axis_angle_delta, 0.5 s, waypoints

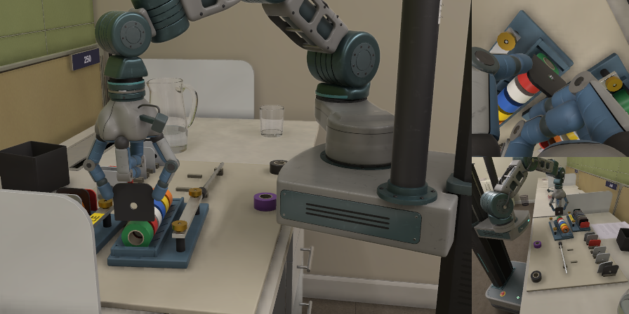R 364 299 145, 0 0 -100, 92 40 0, 65, tips 0 -41 157, -17 0 123, 0 43 158, 22 0 94. Base. Camera -241 1024 480, 47 -84 -29, -87 -48 -1

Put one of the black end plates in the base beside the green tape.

position: 0.1 0.1 -1.7; rotation: -0.14 -0.68 0.72 0.7; gripper: 5.0; thumb: 0.0 0.8 -0.2; index: -0.7 0.0 -1.2; middle: 0.0 -1.3 -0.4; ring: 0.1 0.0 0.4
base: 0.0 0.0 0.0
